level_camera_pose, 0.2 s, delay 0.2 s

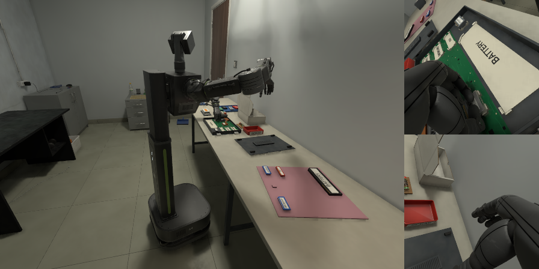R 379 231 1127, 0 100 0, 59 0 80, 81, tips 13 -10 103, 18 89 104, 3 90 105, -11 90 102, -24 88 86. L 127 555 1550, 0 100 0, -20 0 98, 0, tips 15 -29 89, 16 -47 89, 5 -36 63, -8 -34 55, -18 -33 50. Base. Camera 572, 0 41 91, 100 -1 0
R595558532500600500559500580081t500500500i500500500m500500500r500500500l500500500 L532639638500600500480500598000t500500500i500500500m500500500r500500500l500500500 B500500500

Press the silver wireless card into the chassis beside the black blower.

L532643638500600500480500598008t500503503i498491504m499500500r500500501
